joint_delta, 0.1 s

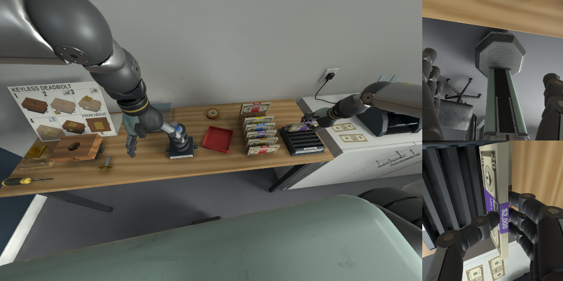R joints -36 102 10 91 -41 3 103, 520 -611 115, 39 -4 -92, 92 -5 39, 5, tips 0 0 141, 23 23 149, 0 23 149, -23 23 150. L joints 124 32 -100 127 -79 28 -84, 396 107 313, 0 0 -100, 0 -100 0, 126, tips 0 76 145, 23 -74 147, 0 -74 147, -23 -74 147. Torso joints 761. Base. Camera 125 -16 677, 57 -10 -82, -18 -98 0

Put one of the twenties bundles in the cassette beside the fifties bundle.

R463507507493531504502495t500507497i500494498m500494498r500493498 L500500501501500500501500 B500500500
